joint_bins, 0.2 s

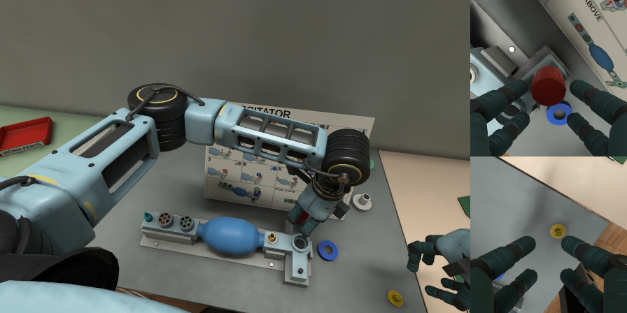R joints 108 73 -114 132 -91 81 15, 359 -251 132, 0 0 -100, -72 -69 0, 23, tips 19 -20 131, 19 20 131, -19 20 131, -19 -20 131. L joints 80 13 -91 99 -100 89 59, 392 -30 96, 0 0 -100, 89 -45 0, 39, tips 19 27 132, 19 -28 131, -19 -27 131, -19 27 131. Torso joints 670. Base. Camera 123 30 585, 58 27 -77, 42 -91 0

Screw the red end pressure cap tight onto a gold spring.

128 128 128 128 128 128 128 53 128 128 128 128 128 128 128 128 128 128 128 128 124 126 132 120 126 132 206 88 128 128 128 128 128 128 128 128 128 128 128 128 128 128 128 128
